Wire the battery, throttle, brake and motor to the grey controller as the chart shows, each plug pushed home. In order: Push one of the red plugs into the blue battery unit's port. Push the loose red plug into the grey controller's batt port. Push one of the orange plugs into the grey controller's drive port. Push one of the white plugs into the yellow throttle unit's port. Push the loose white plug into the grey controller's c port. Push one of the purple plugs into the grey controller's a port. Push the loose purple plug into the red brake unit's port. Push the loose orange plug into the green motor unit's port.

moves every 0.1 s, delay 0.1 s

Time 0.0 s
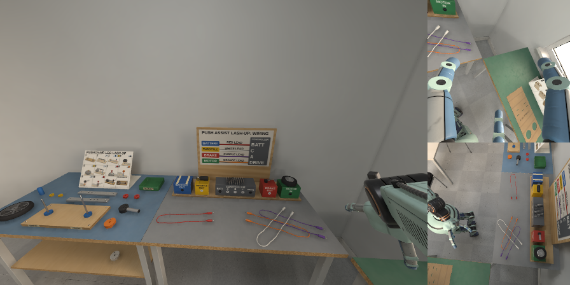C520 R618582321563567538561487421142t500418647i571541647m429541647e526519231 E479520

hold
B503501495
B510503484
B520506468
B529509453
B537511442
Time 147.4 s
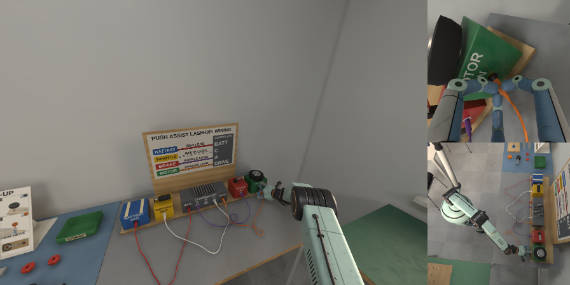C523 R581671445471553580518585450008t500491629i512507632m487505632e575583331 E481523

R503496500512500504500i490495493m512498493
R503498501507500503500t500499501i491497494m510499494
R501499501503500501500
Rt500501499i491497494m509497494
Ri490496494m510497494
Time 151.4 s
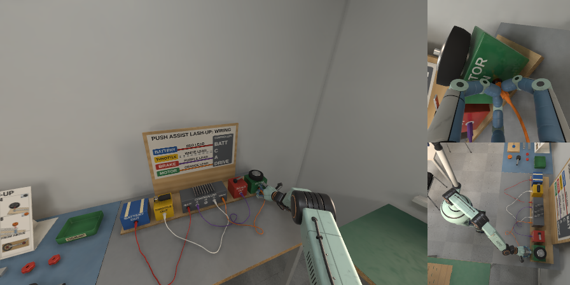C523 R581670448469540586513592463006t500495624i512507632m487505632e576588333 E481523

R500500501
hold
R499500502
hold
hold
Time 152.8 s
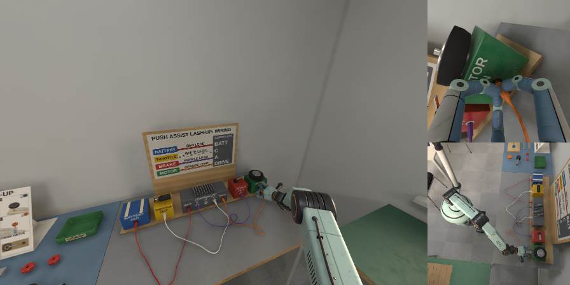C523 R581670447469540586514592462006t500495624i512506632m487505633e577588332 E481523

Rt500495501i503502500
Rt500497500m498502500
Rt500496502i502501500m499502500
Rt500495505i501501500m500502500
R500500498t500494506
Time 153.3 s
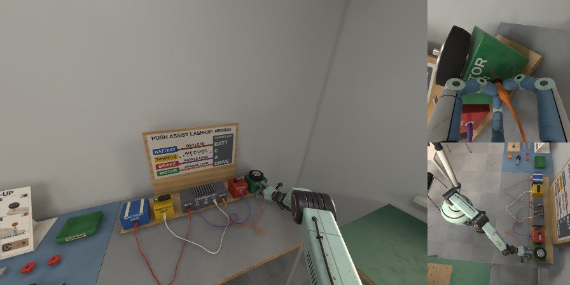C523 R581670447469540586514592463015t500490625i516508632m483507633e577588332 E481523

R501500495t500495504
R502501493501500500500t500496502
R503502492t500498501
R503503492t500499501m500501500
R502502491t500499501
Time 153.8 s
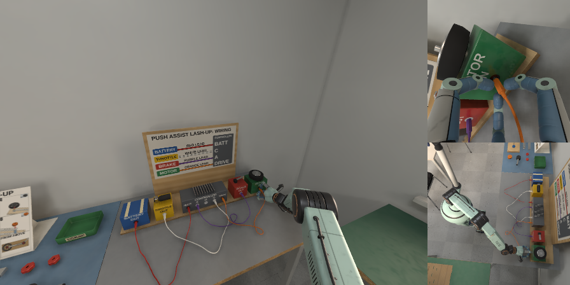C523 R581670445469539587514592463020t500482632i516509632m484509633e577586332 E481523

R502502493
hold
hold
R499500500
hold
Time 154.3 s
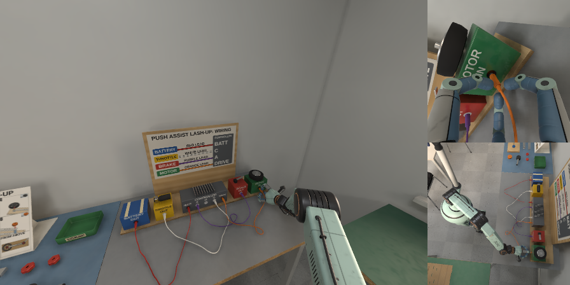C523 R582671442469539587514592463021t500481633i516509632m484509633e578585331 E481523

Rt500505500i496498500m505497500
hold
Rt500505500i496498500m505497499
Rt500504500i496498500m505497499
Rt500499500i496498500m505497500
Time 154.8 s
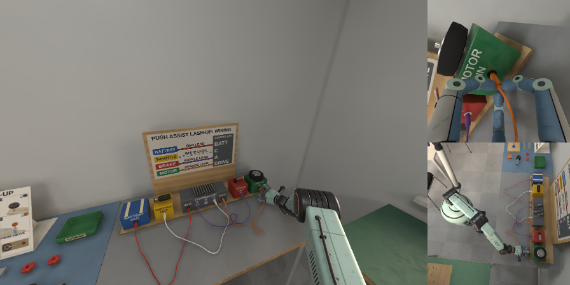C523 R582671442469539587514592463011t500486633i512507633m489507633e578585331 E481523

Ri496497500
Rt500500499i499500500m501500500
Rt500504498i497498497m503499497
Rt500507497i493497495m507497495
Rt500508496i491495493m509495493
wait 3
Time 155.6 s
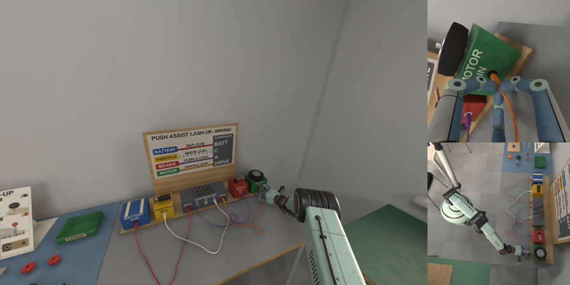C523 R582671442469539587514592464005t500488632i509505632m492504632e578585331 E481523

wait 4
R500503500
R500503501
R499503503
R498502504
R498502505
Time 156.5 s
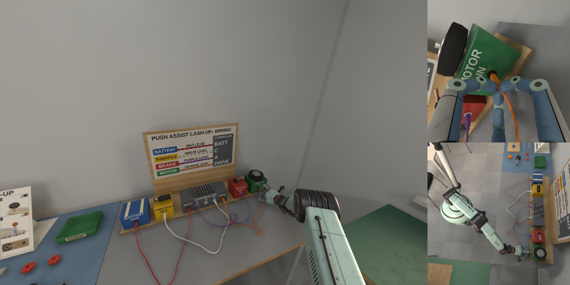C523 R582671442469539587514592464005t500488631i509505632m492504632e578586332 E481523

R497502507
R496502509t500504498i494496496m506497496
R496502511t500503500i496497498m504497498
R495502512
R499501501
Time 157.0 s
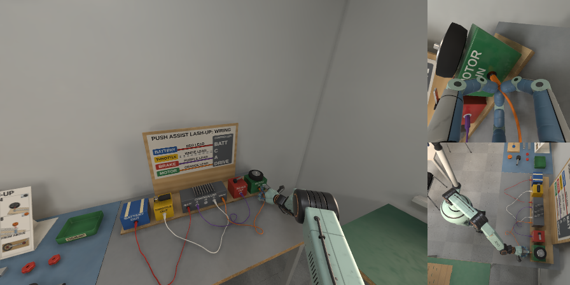C523 R582671443469539587513592463006t500489630i510507631m492506631e577586332 E481523

hold
hold
hold
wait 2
R498502503
R497501505499500500500
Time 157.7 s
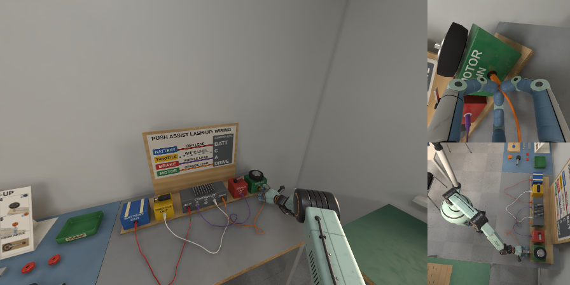C523 R582671442469539587514592464005t500489631i510506632m492505632e578586332 E481523

R497500505
R496500506
R495500506
R495502506
R495503506
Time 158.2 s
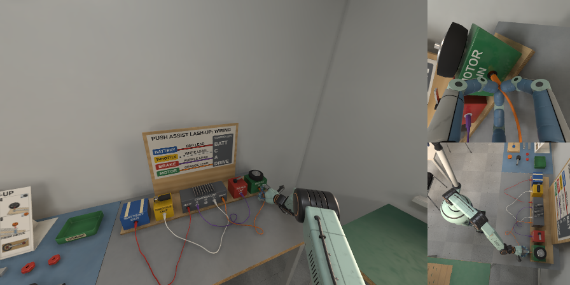C523 R582671443469540586513592463005t500490631i510507632m492506632e577585332 E481523

R496504506499499500500
R497505507
R498505507
R498503508
R499501508
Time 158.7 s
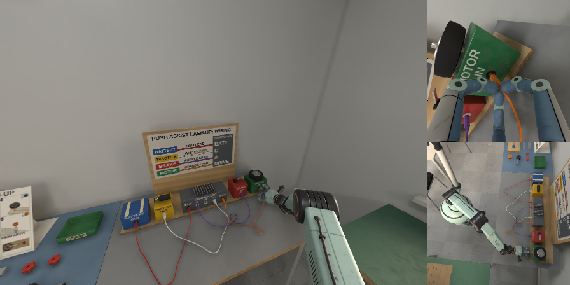C523 R582672443469540586514592462006t500490630i510507632m491506632e577586332 E481523

R499499508
R498498507
R496498507
R496500507
R496501507
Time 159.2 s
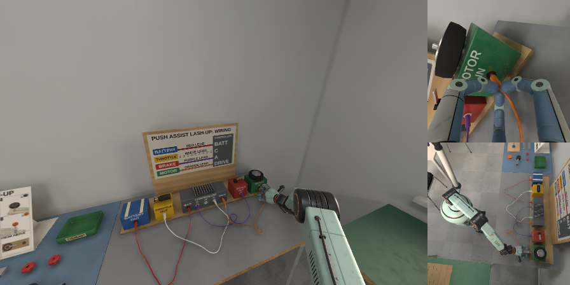C523 R582671443469541586514591462006t500491631i510507632m491507631e577586332 E481523

hold
R496501507
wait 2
R497500506
R497500505
R497498504
R497497504
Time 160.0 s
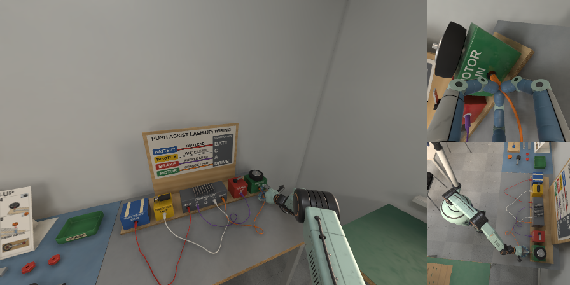C523 R582671443469541586514591462006t500490631i510507632m491506632e577586332 E481523

R497496505
R498496505
hold
hold
hold
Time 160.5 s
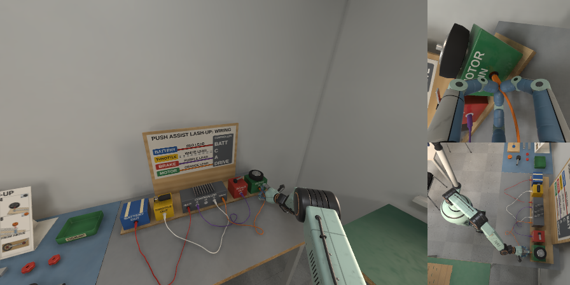C523 R582670443469541586514591462005t500490631i510506631m491506632e577584331 E481523

R497499504
R497498504
R497498505
R497499506
R497500507i495497498m506497498
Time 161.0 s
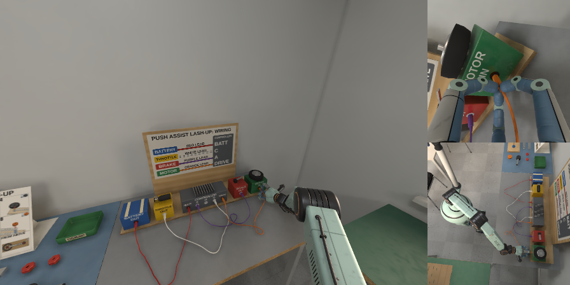C523 R582669443469541586514591462005t500490631i510506631m491505632e577584331 E481523

R497500508t500502498i494497497m506496497
R497499507i493496497m507496496
R496499508
R496500509t500503498i493496496
R495500510i492496496m508495496
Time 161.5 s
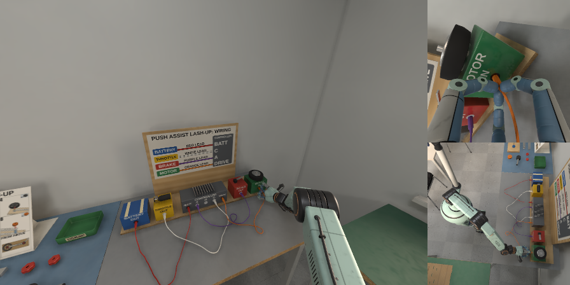C523 R581669444469541586514591462005t500490631i510506631m491505631e577585332 E481523

R499501501500500500500t500504498i491495496m509495496
Rt500501500i495497499m505496499
Ri494497497m505497497
Rt500502499m506497497
Ri493497496m507496496
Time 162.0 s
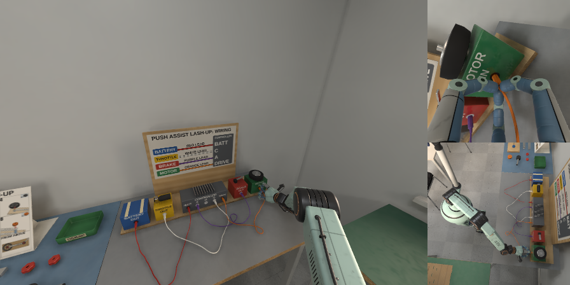C523 R582669443469541586514591462005t500490631i510505632m492505632e577585331 E481523

Rt500503498i492496495m507496495
R498500503t500504498i491496495m508496495
R498500505501500501500i491496494m509495494
R497500506
hold
R498500505
R499500500
R500500497
